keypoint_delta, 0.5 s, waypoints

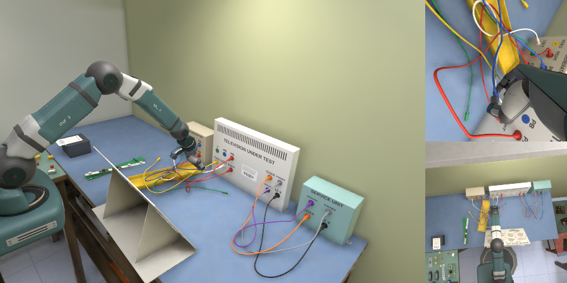R -8 633 1024, 67 71 -20, -25 47 85, 0, tips 17 35 107, 19 56 107, 7 45 63. Base. Camera 720, 2 43 90, 100 -5 0

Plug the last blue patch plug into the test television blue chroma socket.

R531459508529476550523478532t500505498i501495498m500499501
